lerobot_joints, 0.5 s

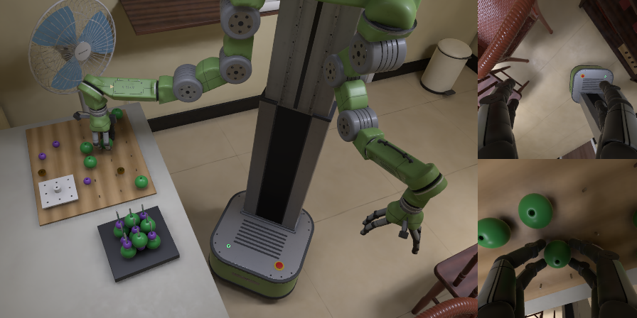R joints 65 0 48 43 144 112 -124, 273 -608 858, 0 1 -100, -92 -39 0, 34, tips 18 -25 146, 18 25 147, -18 25 147, -18 -25 147. L joints 40 -38 79 71 58 -146 108, 334 410 987, 0 0 -100, 0 -100 0, 126, tips 18 74 147, 18 -74 147, -18 -74 147, -18 74 147. Torso joints 810. Base. Camera 1127 162 1993, -65 -19 -74, -37 93 8
{"right_j1.pos": 65.0, "right_j2.pos": 0.0, "right_j3.pos": 47.6, "right_j4.pos": 43.4, "right_j5.pos": 143.8, "right_j6.pos": 111.6, "right_j7.pos": -124.3, "right_grip.pos": 27, "right_thumb_x.pos": 18.4, "right_thumb_y.pos": -24.6, "right_thumb_z.pos": 146.4, "right_index_x.pos": 18.4, "right_index_y.pos": 25.0, "right_index_z.pos": 146.8, "right_middle_x.pos": -18.4, "right_middle_y.pos": 25.2, "right_middle_z.pos": 147.0, "right_ring_x.pos": -18.4, "right_ring_y.pos": -25.4, "right_ring_z.pos": 146.6, "left_j1.pos": 40.1, "left_j2.pos": -37.9, "left_j3.pos": 78.7, "left_j4.pos": 70.9, "left_j5.pos": 58.3, "left_j6.pos": -145.8, "left_j7.pos": 108.2, "left_grip.pos": 100, "left_thumb_x.pos": 18.4, "left_thumb_y.pos": 74.0, "left_thumb_z.pos": 146.6, "left_index_x.pos": 18.4, "left_index_y.pos": -74.1, "left_index_z.pos": 146.5, "left_middle_x.pos": -18.4, "left_middle_y.pos": -74.1, "left_middle_z.pos": 146.5, "left_ring_x.pos": -18.4, "left_ring_y.pos": 74.1, "left_ring_z.pos": 146.5, "t1.pos": 809.6, "forward.pos": 0.0, "left.pos": 0.0, "turn_left.pos": 0.0}

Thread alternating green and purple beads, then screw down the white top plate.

{"right_j1.pos": 65.0, "right_j2.pos": -0.1, "right_j3.pos": 47.3, "right_j4.pos": 43.6, "right_j5.pos": 144.2, "right_j6.pos": 111.0, "right_j7.pos": -124.1, "right_grip.pos": 7, "right_thumb_x.pos": 18.5, "right_thumb_y.pos": -10.4, "right_thumb_z.pos": 142.8, "right_index_x.pos": 18.4, "right_index_y.pos": 5.2, "right_index_z.pos": 140.9, "right_middle_x.pos": -18.4, "right_middle_y.pos": 5.9, "right_middle_z.pos": 140.4, "right_ring_x.pos": -18.4, "right_ring_y.pos": -6.4, "right_ring_z.pos": 141.0, "left_j1.pos": 40.1, "left_j2.pos": -37.9, "left_j3.pos": 78.7, "left_j4.pos": 70.9, "left_j5.pos": 58.3, "left_j6.pos": -145.8, "left_j7.pos": 108.2, "left_grip.pos": 100, "left_thumb_x.pos": 18.4, "left_thumb_y.pos": 74.0, "left_thumb_z.pos": 146.6, "left_index_x.pos": 18.4, "left_index_y.pos": -74.1, "left_index_z.pos": 146.5, "left_middle_x.pos": -18.4, "left_middle_y.pos": -74.1, "left_middle_z.pos": 146.5, "left_ring_x.pos": -18.4, "left_ring_y.pos": 74.1, "left_ring_z.pos": 146.5, "t1.pos": 809.6, "forward.pos": -0.1, "left.pos": -0.2, "turn_left.pos": 0.0}
